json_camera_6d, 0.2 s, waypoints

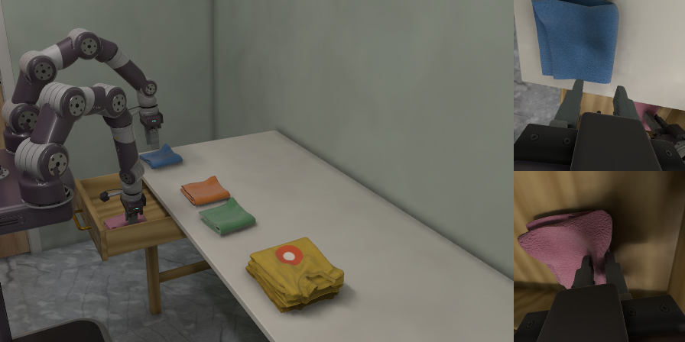R -434 180 1857, -15 79 60, 48 59 -65, 20. L -392 -104 2024, 2 89 46, 50 39 -78, 45. Base. Camera 1648, 3 -91 -42
{"right": {"position": [-0.434, 0.180, 1.857], "rotation": [0.866, -0.189, 0.463, 0.477, 0.590, -0.652], "gripper": 0.020}, "left": {"position": [-0.392, -0.104, 2.024], "rotation": [0.868, -0.244, 0.431, 0.495, 0.388, -0.777], "gripper": 0.045}, "base": [0.000, 0.000, 0.000]}

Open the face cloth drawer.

{"right": {"position": [-0.432, 0.180, 1.854], "rotation": [0.866, -0.189, 0.463, 0.477, 0.590, -0.652], "gripper": 0.029}, "left": {"position": [-0.392, -0.104, 2.024], "rotation": [0.869, -0.244, 0.432, 0.495, 0.389, -0.777], "gripper": 0.045}, "base": [0.000, 0.000, 0.000]}
